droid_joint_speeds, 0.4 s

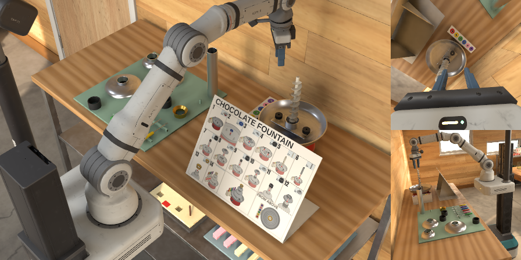R joints 4 43 53 -2 81 39, 739 -59 344, 4 -3 -100, 68 74 0, 40. Torso joints 532. Base. Camera -453 -906 1384, 50 53 -68, 71 -71 -3

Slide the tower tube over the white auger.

[-0.42, -0.12, 0.34, -0.13, -0.42, -0.14, 0.48, 0.000, 0.000, 0.000, 0.000]
